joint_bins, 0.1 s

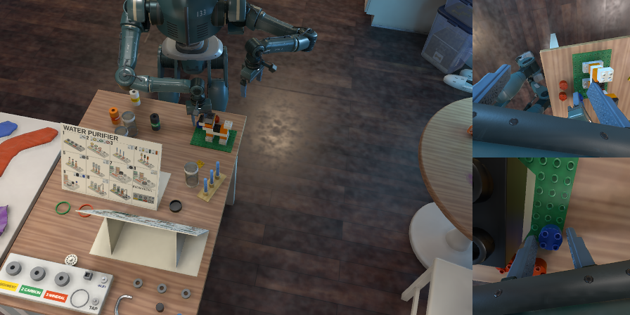R joints 64 8 -92 97 -123 87 81, 372 51 27, 12 2 -99, 15 -99 0, 42. L joints 72 68 -57 127 95 -107 -67, 347 277 242, 0 0 -100, 82 -57 0, 110. Torso joints 376. Base. Camera 1680 146 1567, -58 4 -81, 1 100 4

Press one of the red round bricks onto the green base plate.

132 132 132 135 133 134 132 98 124 123 125 131 123 131 113 162 128 128 128 128
